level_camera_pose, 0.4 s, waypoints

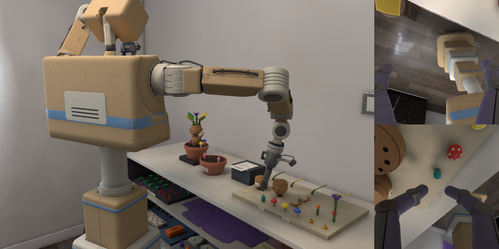R 296 481 1141, -19 98 8, -39 0 -92, 24, tips 0 -20 146, 0 20 146. L -292 60 1603, 0 100 0, 87 0 -50, 126, tips 0 75 146, 0 -74 147. Base. Camera 565, 0 20 98, 100 1 0
R574620535481598508461500408024t500500500i500500500 L427515651500600500587500450126t500500500i500500500 B500500500

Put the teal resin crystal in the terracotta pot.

R574625535480598508461500408024t500499500
